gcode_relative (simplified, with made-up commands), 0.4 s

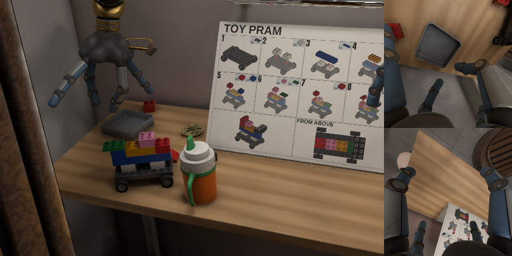R 603 -335 220, 0 0 -100, 0 100 0, 195, tips 0 -110 179, 109 0 179, 0 109 179, -109 0 179. L 538 440 91, -27 3 -96, -14 -99 1, 47, tips 0 35 179, 145 0 158, 0 -32 179, -145 0 157. Base. Camera -314 -594 716, 66 58 -48, 62 -78 -10

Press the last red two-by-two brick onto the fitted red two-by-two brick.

T2 G91 G1 X5.1 Y8.4 Z-15.8 A0.4 B0.7 C1.4 S45.4
T2 M100 (thumb) 0.0 -3.9 1.7
T2 M100 (index) 0.4 0.0 -1.6
T2 M100 (middle) 0.0 -7.7 3.1
T2 M100 (ring) -2.0 0.0 -1.0
